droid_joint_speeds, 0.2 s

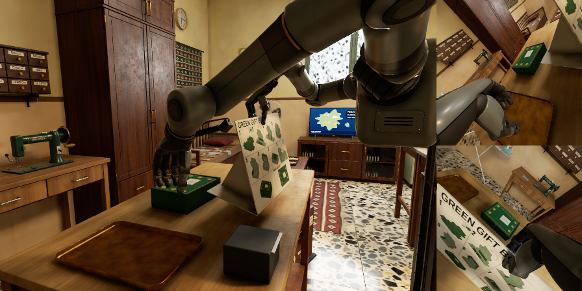R joints 57 62 -42 140 70 -102 79, 446 -99 326, -24 -2 -97, 97 3 -24, 0, tips 17 38 123, 24 52 123, 6 51 124, -13 50 121. L joints 47 108 -65 122 107 -24 -16, 515 363 208, 7 -4 -100, -82 56 -8, 35, tips 17 -21 123, 26 -72 124, 6 -73 125, -15 -73 121. Torso joints 693. Camera 150 899 400, 42 -89 -15, -91 -42 -1

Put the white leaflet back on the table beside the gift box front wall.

[0.09, -0.28, -0.29, -0.08, -0.25, 0.09, -0.11, 1.00, 0.000, 0.000, 0.000, 0.000, 0.000, 0.000, 0.000, 0.000, 0.000, 0.000, 0.000, 0.000, 0.00, 0.01, 0.00, 0.00, 0.01, 0.00, -0.01, 0.63, 0.000, 0.000, 0.000, 0.000, 0.000, 0.000, 0.000, 0.000, 0.000, 0.000, 0.000, 0.000, 0.000]
